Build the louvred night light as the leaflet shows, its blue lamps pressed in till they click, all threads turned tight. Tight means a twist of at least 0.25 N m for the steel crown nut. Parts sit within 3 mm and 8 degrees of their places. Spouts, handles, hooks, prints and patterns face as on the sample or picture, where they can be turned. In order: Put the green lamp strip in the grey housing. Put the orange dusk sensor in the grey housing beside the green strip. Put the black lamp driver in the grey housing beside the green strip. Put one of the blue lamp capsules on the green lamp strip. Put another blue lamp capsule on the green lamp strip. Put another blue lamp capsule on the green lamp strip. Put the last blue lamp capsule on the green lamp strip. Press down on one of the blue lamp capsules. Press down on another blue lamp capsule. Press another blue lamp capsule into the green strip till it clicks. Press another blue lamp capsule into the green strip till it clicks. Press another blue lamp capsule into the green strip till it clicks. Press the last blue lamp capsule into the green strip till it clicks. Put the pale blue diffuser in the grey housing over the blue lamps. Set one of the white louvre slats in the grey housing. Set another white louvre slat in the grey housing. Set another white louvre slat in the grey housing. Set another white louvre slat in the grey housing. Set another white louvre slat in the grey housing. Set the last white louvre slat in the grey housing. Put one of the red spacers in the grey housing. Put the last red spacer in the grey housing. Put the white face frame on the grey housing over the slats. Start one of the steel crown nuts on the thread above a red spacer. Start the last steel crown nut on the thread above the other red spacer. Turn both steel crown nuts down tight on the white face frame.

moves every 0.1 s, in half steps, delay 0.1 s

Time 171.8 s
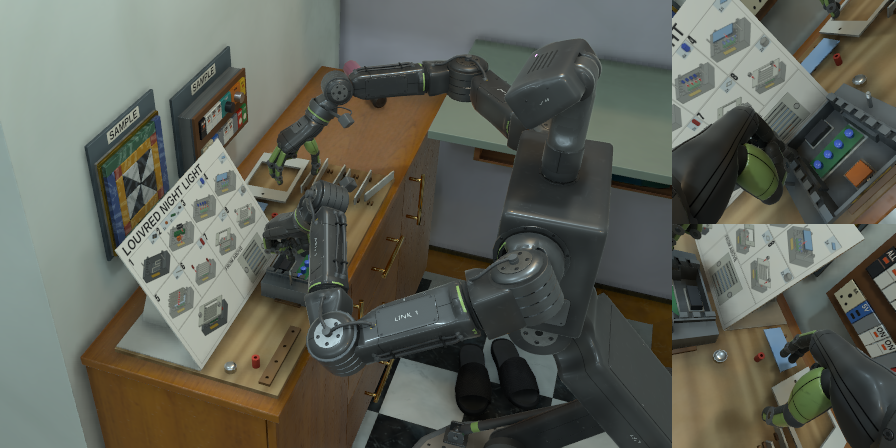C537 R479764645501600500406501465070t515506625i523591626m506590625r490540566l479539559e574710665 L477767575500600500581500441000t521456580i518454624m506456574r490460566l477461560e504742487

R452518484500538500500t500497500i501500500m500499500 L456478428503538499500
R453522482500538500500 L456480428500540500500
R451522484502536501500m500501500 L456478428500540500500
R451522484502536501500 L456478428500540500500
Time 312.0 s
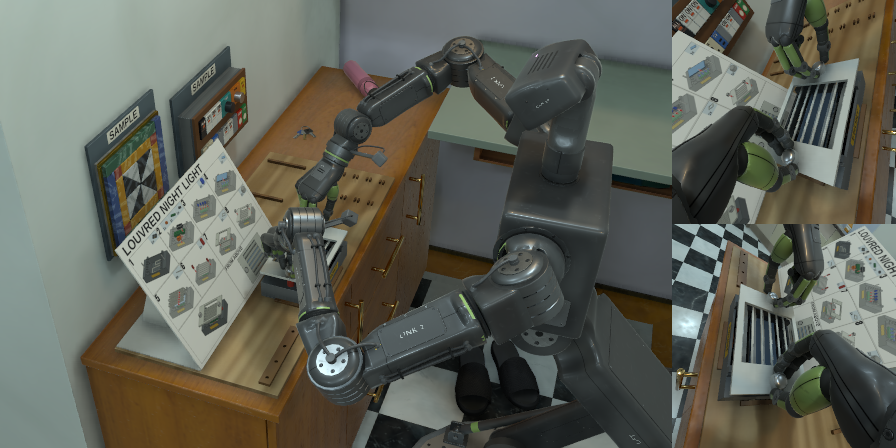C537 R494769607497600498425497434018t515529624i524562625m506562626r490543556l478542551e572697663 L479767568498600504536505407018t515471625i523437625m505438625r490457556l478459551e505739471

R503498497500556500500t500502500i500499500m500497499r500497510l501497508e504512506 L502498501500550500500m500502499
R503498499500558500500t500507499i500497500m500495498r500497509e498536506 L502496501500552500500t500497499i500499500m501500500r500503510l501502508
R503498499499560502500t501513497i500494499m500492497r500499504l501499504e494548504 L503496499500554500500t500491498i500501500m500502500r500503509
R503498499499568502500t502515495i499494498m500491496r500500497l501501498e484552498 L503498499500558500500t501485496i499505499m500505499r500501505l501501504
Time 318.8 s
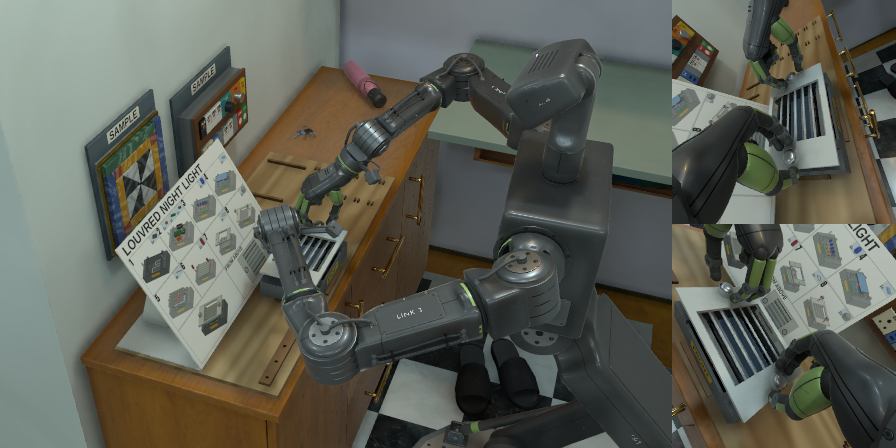C537 R494769607497600500404497473029t515525624i524569625m506569625r490540566l479539559e574708665 L479767568499600504510504401029t515475624i524432625m506431625r490459564l478460557e501725470

R500498500499434502500 L503498499500432500500l500500502
R500496500499434502500 L501498498500432500500r500501501l501500501
R501496498500434500500e484542492 L502498501500434500500
R501498498500426500500e467570479 L502498501500428500500l501501501
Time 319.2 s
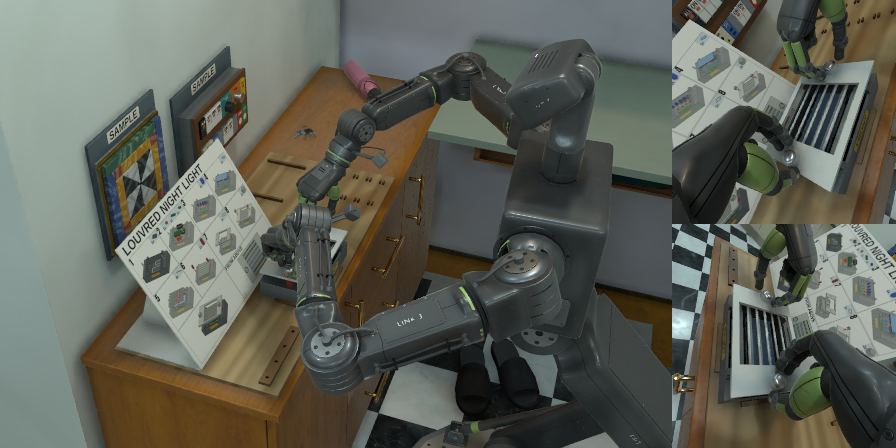C537 R494769608497600498427496432029t515525624i524569625m506569625r490540566l479539560e574709665 L479767568497600503556504417029t515475625i524432625m506431625r490459566l478460559e502731470

R503500499500410500500e449570466 L503498499500410500500
R500498500500396500500t500504500i500497500m500495500 L500496500502396501500t500494500i500504500m500505500
R501502498500386500500 L502504501500386500500
R499496497500386500500t500504500i500497500m500495500 L502498501500386500500i500504500m500505500e504500615
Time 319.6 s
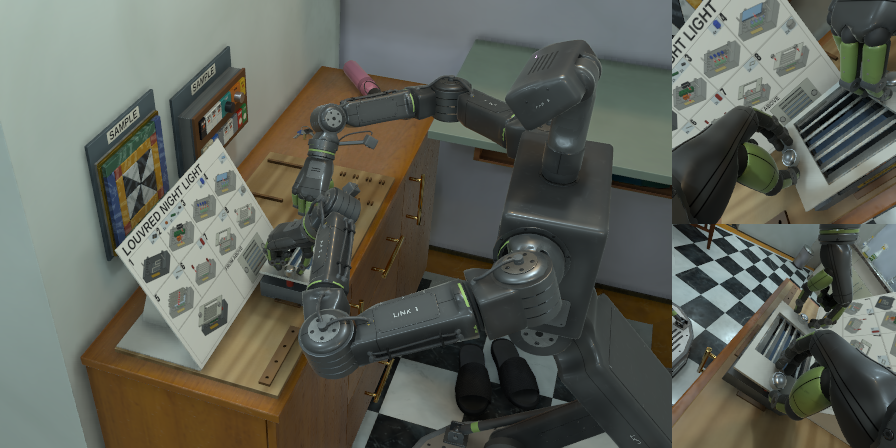C537 R494769608500600496482497402027t515526624i524569625m506568625r490540566l479539560e564721659 L479767568496600502594504466027t515474625i524432625m506432625r490460566l479461560e501734483

R501498496502402501500t500503500i500496500 L503500499497404501500t500495499m500502499e499470594
R501498496502434501500m500499500 L501500498497436501500t502484495i499507498m500507497r500499498l500500498e489434558
R503500499502490501500t500508498m500496498r500500499l500500499 L501498498500490500500t503474490i498511496m499512495r500500497e482422504
R503498499504544501500t502523492i499492497m500489495r500500497l501500498 L500498496500544500500t504477491r500500497l501500497e481432454
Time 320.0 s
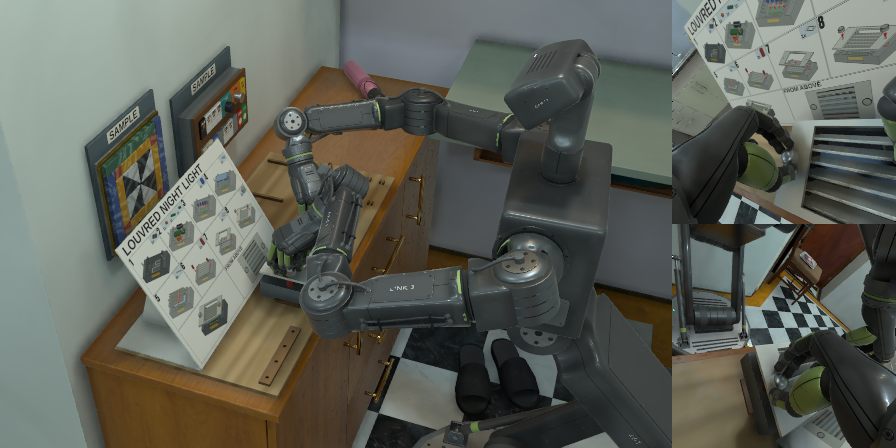C537 R493769608503600495548495413020t515529624i524564625m506563625r490540566l479539560e548720645 L479767569495600499594505533017t514469624i524437625m506436625r490460566l479461559e500729501

R503500499504588500500t504534485i498486495m499484493l501500497 L500498496498586499500t504478492i499510497r500500497
R503498499502608501500t504529488i498489496m499486494r500500497 L500498496499608497500t502480493m500508497r500500497l501499497
R503498499499610502500t503527489m499485494r500500497l501500497 L500498496501612498500t500481493i499509497r500500497
R501498498499604502500t502522492i498492498m500487495r500500497e580476555 L499498497500606500500t499484495i499507498m501506498r500500497l500500498
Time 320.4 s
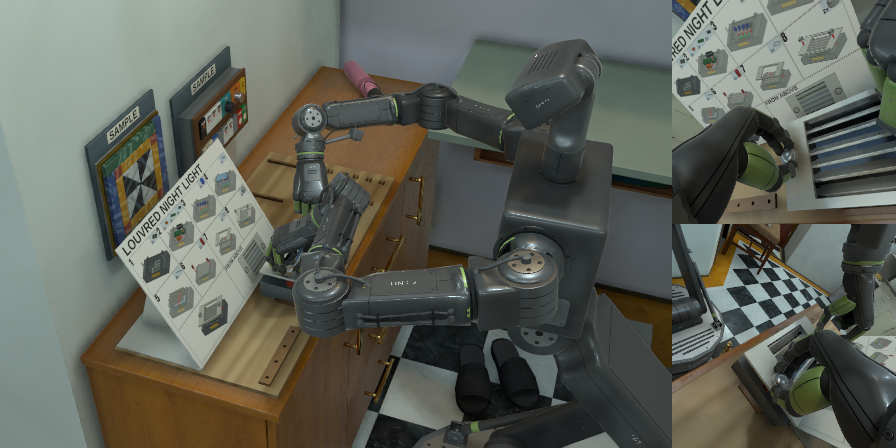C537 R494769608500600497487497401014t515532623i523562624m506562625r490540563l479539557e565722659 L480767568496600501596504472014t516467624i524438625m505438624r490460561l479461555e498719481

R501496498500594500500t502520493i499493498m500489496r500500497l501501498 L499498497500594500500t499487496i499505499m501505498r500500497l500500498
R501498498499580502500t501515496i499496499m500492497r500500497l500500498 L499498497503582499500t498489497i499504499m501504499l500500498
R501498498497572501500t501509498i500498500m499494498l500500498 L499498497503576499500t498491497i499504499m500504498r500499498l500499498
R501498498498572499500t501506499i499500500m499495499r500501497l500500498e517474511 L499498497500572500500t498492498i499503499m500503499
